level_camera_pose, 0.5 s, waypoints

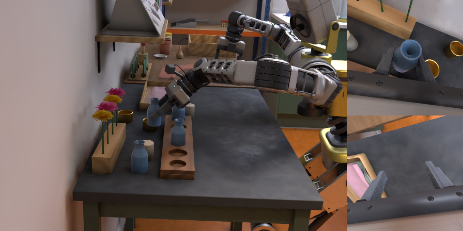R 239 440 1895, -17 99 1, 98 17 -2, 80. L -47 466 1330, -74 66 -11, -15 0 99, 43. Base. Camera 1352, 1 33 94, 100 -3 0
R560610724483599501598517498080 L488616583426566489485500599043 B500500500

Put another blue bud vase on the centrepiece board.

L502618577427567488484499599035
